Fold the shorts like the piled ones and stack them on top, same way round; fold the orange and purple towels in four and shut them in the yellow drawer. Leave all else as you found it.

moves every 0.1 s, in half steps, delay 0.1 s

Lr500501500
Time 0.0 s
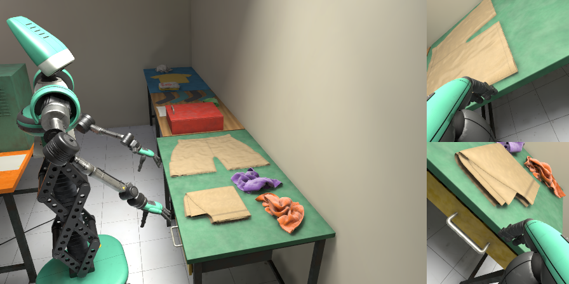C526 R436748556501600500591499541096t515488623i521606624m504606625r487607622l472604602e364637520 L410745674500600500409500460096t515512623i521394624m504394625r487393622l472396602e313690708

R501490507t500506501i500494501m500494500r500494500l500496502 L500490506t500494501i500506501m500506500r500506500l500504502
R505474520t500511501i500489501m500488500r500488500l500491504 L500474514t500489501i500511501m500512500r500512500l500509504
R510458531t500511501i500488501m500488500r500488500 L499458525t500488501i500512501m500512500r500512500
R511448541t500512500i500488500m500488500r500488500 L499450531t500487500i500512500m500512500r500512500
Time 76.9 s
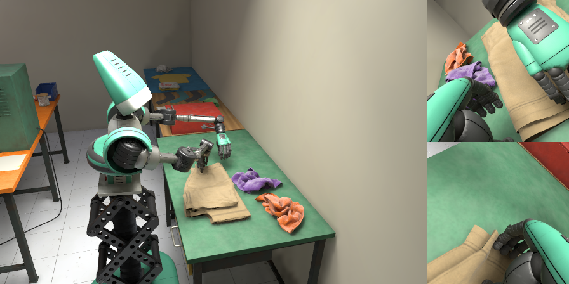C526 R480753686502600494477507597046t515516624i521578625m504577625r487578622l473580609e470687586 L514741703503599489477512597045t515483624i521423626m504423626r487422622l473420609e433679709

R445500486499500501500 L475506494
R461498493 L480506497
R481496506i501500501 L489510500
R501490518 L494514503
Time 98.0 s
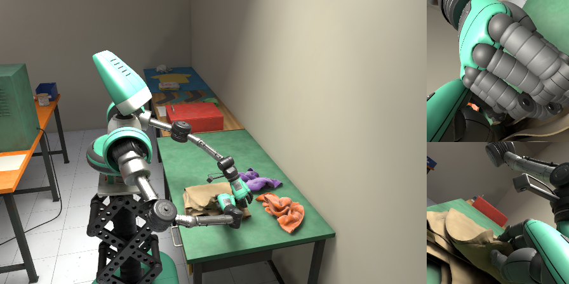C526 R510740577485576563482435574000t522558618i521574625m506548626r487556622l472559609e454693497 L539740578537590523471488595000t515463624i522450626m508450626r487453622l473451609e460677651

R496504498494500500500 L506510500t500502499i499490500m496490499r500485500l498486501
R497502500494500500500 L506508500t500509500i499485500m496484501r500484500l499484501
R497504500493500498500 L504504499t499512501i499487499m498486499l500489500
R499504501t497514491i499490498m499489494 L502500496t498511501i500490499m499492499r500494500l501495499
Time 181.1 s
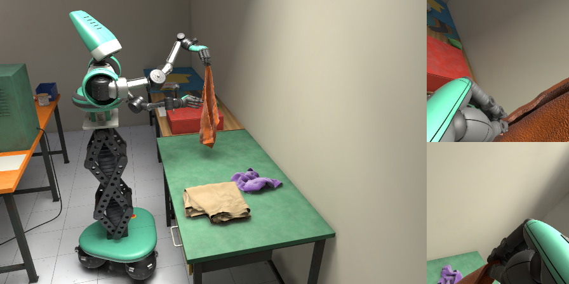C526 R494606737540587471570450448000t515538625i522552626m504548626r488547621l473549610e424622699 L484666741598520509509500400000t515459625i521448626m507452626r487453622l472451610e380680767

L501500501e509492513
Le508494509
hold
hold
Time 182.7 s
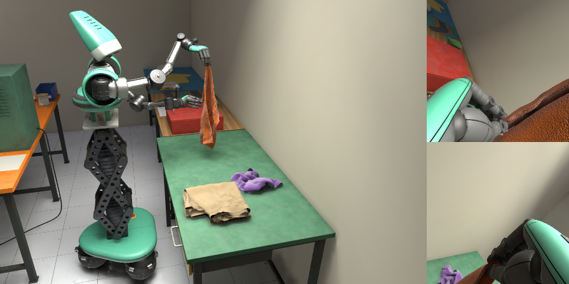C526 R494606737540587471570450448000t515538625i522552626m504548626r488547621l473549610e424622699 L484666742598520509509500400000t515459625i521448626m507452626r487453622l472451610e382679768

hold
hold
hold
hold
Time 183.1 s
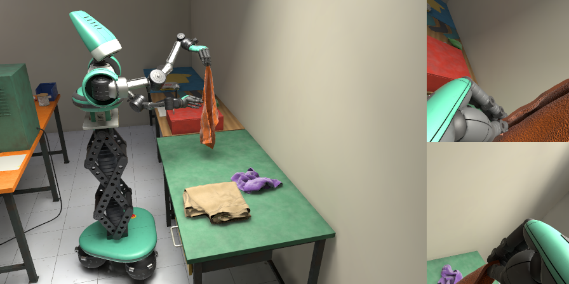C526 R494606737540587471570450448000t515538625i522552626m504548626r488547621l473549610e424622699 L484666742598520509509500400000t515459625i521448626m507452626r487453622l472451610e382679768

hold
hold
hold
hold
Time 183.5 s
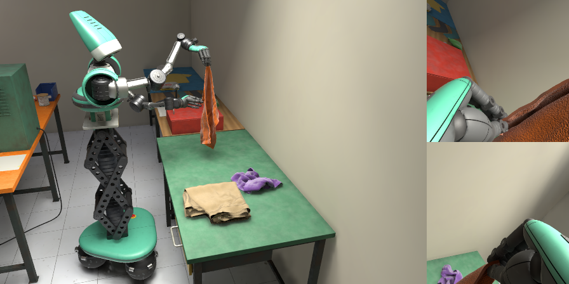C526 R494606737540587471570450448000t515538625i522552626m504548626r488547621l473549610e424622699 L484666742598520509509500400000t515459625i521448626m507452626r487453622l472451610e382679768

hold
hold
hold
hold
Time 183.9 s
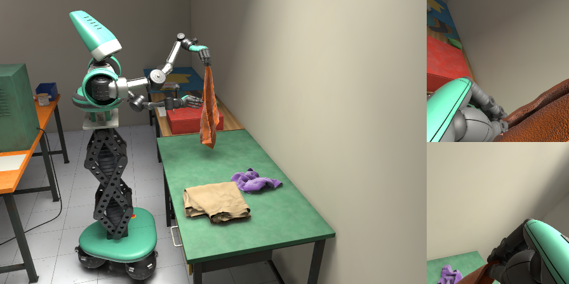C526 R494606737540587471570450448000t515538625i522552626m504548626r488547621l473549610e424622699 L484666742598520509509500400000t515459625i521448626m507452626r487453622l472451610e382679768

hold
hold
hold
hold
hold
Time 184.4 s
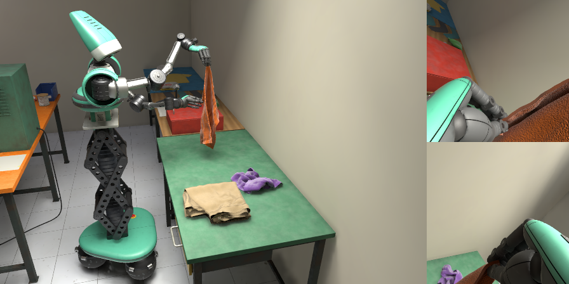C526 R494606737540587471570450448000t515538625i522552626m504548626r488547621l473549610e424622699 L484666742598520509509500400000t515459625i521448626m507452626r487453622l472451610e382679768

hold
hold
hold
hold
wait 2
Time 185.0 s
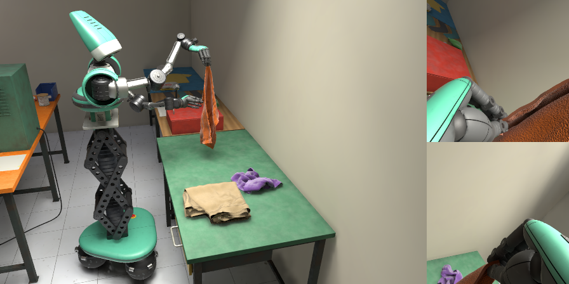C526 R494606737540587471570450448000t515538625i522552626m504548626r488547621l473549610e424622699 L484666742598520509509500400000t515459625i521448626m507452626r487453622l472451610e382679768

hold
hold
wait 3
R499502496500496500500 L497498508506504503500
R497504491499490499500 L494496517512508507500
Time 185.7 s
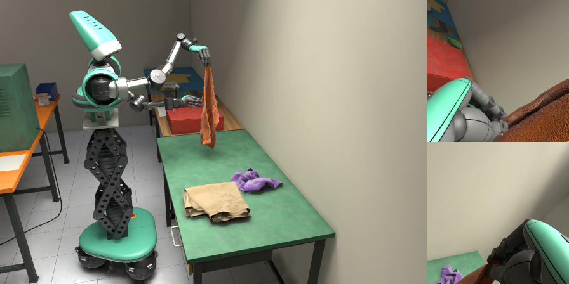C526 R494606736541587472571450450000t515538625i522552626m504548626r488547621l473549610e424622698 L484666743597522508507503400000t515459625i521448626m507452626r487453622l472451610e381679770

R498508489499486499500e518526464 L491494522518510510500
R496510487499482499500e523524454 L489492527521512513500
R496512484500480500500e521526447 L488488528522514515500
R496512484500480500500e520520448 L489486529524514516500
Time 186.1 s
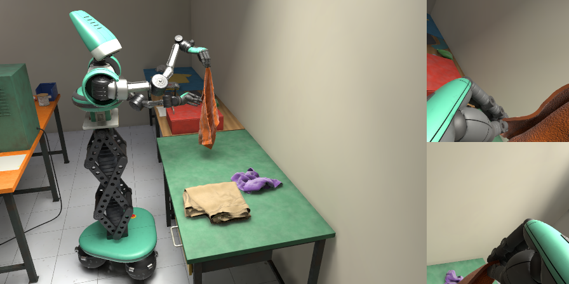C526 R494608734545586476575449459000t515538625i522552626m504548626r488547621l473549610e429628689 L481664748596529503498516401000t515459625i521448626m507452626r487453622l472451610e379680779

R496510484500480497500e519516447 L491484528525514515500
R496510484500480497500 L491484528524514513500
R496512484500480500500 L491482528522516515500
R496510484500480500500 L492480529522514515500
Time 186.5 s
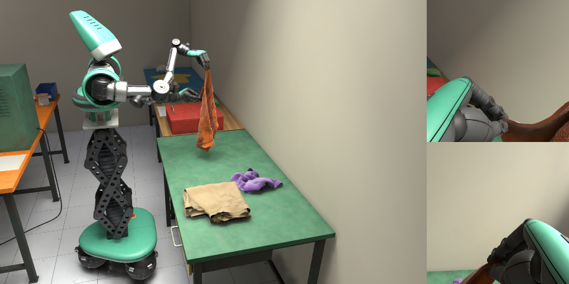C526 R494611730550585484580447472000t515538625i521552626m504548626r488547621l473549610e432633679 L479661754591541498483534408000t515459625i521448626m507451626r487453622l472451610e377679790

R496510484500482500500 L492478529522514515500
R498512483500482500500 L493476531522514515500
R498510483500482497500 L495474532524514516500
R496512481500484497500 L496470531525514515500e498470551
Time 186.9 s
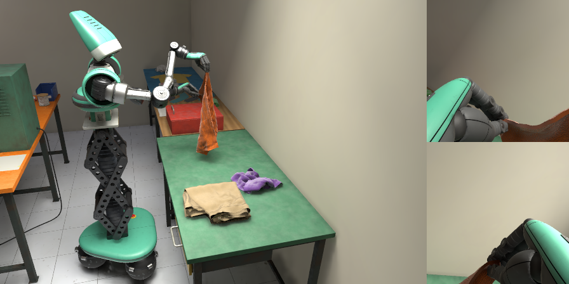C526 R493613728553584490583446482000t515538625i521552626m504548626r488547621l473549610e432639671 L478657760586551497471545416000t515459625i521448626m507451626r487453622l472451610e375675799

R496512481500484500500 L498464530524514513500
R495510483500482500500 L498464530522516515500
R495510483500482497500e493530469 L499462528522516515500t505462479
R498512483500484497500 L501460527522514515500
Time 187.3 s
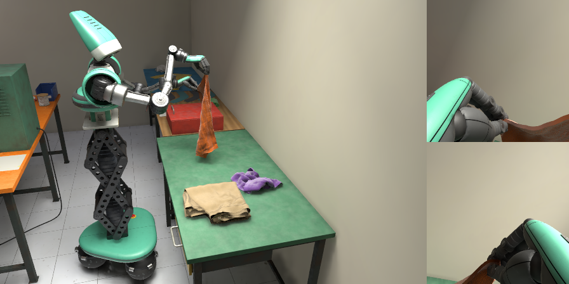C526 R493616724555584497583445493000t515538625i521552626m504548626r488547621l473549610e431645664 L477650766580560497457555428000t515459625i521448626m507451626r487453622l472451610e375668809

R498512483499484499500 L501460524524514516500
R498510483500484500500 L501460518524514516500
R498508486501486499500 L501458516522514515500
R498508486500486497500 L501460513522514515500
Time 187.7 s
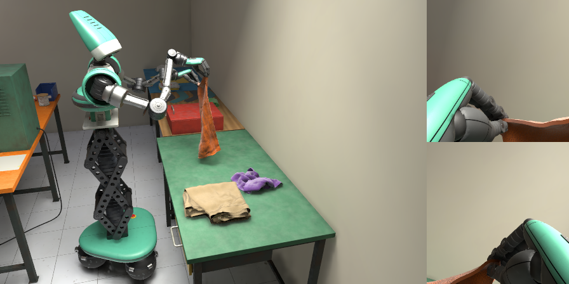C526 R492618721556583503583444503000t515538625i521552626m504548626r488547621l473549610e430650657 L477642771572569501443560444000t515459625i521448626m507451626r487453622l472451610e376661815

R496510487499488499500 L501458513522516515500
R496508487500488500500 L501456513522516515500
R498508489500488500500 L500454511524514513500e514454517
R499508487500488500500 L500454508524514513500
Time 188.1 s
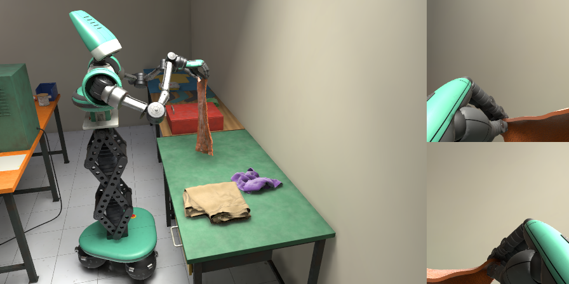C526 R492620718556583508582444511000t515538625i521552626m504548626r488547621l473549610e428653652 L477633773565576506431561461000t515458625i521448626m507451626r487453622l472451610e379652818

R499508487500486500500 L501454507524514516500
R499506487500488497500 L503454503522514515500
R497506491500490497500 L501462501517512512500
R497504494 L501472501512508507500
